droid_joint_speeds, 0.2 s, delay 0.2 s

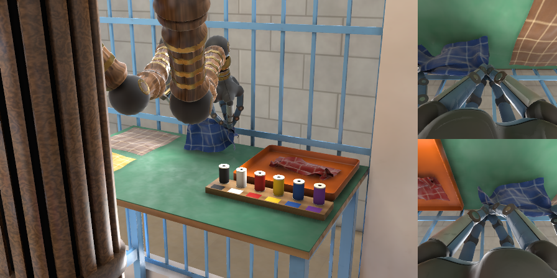R joints -33 31 12 75 -12 -91 -26, 768 48 110, 26 0 -97, 67 72 18, 0, tips 0 -4 181, 9 4 177, -2 14 175, -10 3 180. L joints -42 34 61 89 -24 -90 -66, 771 228 111, 28 0 -96, -69 70 -20, 0, tips 0 7 182, 10 -1 184, -1 -11 184, -10 -1 182. Torso joints 515. Base. Camera -643 -750 618, 80 50 -33, 52 -85 -2

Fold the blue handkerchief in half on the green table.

[-0.01, -0.02, -0.02, 0.18, -0.04, -0.05, -0.01, 1.00, 0.000, 0.000, 0.000, 0.000, 0.000, 0.000, 0.000, 0.000, 0.000, 0.000, 0.000, 0.000, -0.08, -0.02, 0.03, 0.20, 0.05, -0.04, -0.02, 1.00, 0.000, 0.000, 0.000, 0.000, 0.000, 0.000, 0.000, 0.000, 0.000, 0.000, 0.000, 0.000, 0.000, 0.000, 0.000, 0.00]
